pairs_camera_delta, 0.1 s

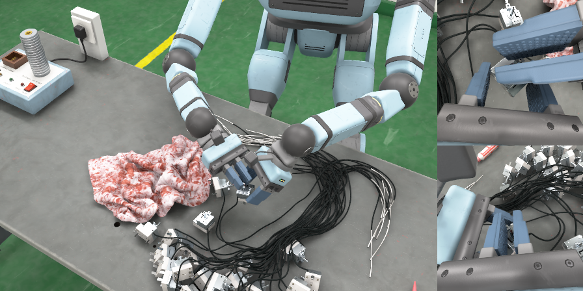R 55 82 1202, 56 79 -24, -82 50 -28, 13. L 74 107 1243, -63 68 38, -36 -68 64, 53. Camera 1041, -4 -71 -70

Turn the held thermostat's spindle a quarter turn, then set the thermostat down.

R: position x=-10 y=-14 z=+5 | L: position x=+0 y=+0 z=+0 rotation rx=-0.1 ry=+0.0 rz=+0.0 grip=-10
